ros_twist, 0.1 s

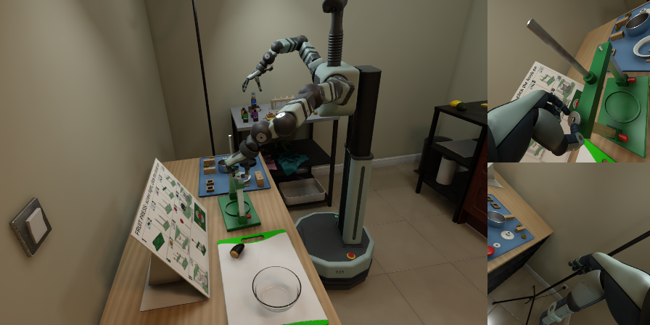R 464 -232 1158, 6 10 -99, 98 17 8, 81, tips 13 -10 103, 18 89 104, 3 90 105, -11 90 102. L 494 614 1048, -1 -1 -100, -98 22 0, 11, tips 15 -23 91, 15 -55 91, 5 -38 53, -8 -36 47. Base. Camera 388 1449 1529, 9 -89 -45, -100 -6 -7

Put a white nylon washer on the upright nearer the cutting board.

right_twist: {linear: {x: 0.000, y: 0.000, z: 0.000}, angular: {x: 0.00, y: 0.00, z: 0.00}}
right_gripper: {position: 0.081}
right_thumb: {thumb_x: 0.000, thumb_y: 0.000, thumb_z: 0.000}
right_index: {index_x: 0.000, index_y: 0.000, index_z: 0.000}
right_middle: {middle_x: 0.000, middle_y: 0.000, middle_z: 0.000}
right_ring: {ring_x: 0.000, ring_y: 0.000, ring_z: 0.000}
left_twist: {linear: {x: 0.001, y: -0.002, z: -0.006}, angular: {x: 0.00, y: 0.00, z: 0.00}}
left_gripper: {position: 0.000}
left_thumb: {thumb_x: 0.000, thumb_y: 0.000, thumb_z: 0.000}
left_index: {index_x: 0.000, index_y: 0.000, index_z: 0.000}
left_middle: {middle_x: 0.000, middle_y: 0.000, middle_z: 0.000}
left_ring: {ring_x: 0.000, ring_y: 0.000, ring_z: 0.000}
cmd_vel: {linear: {x: 0.000, y: 0.000}, angular: {z: 0.00}}
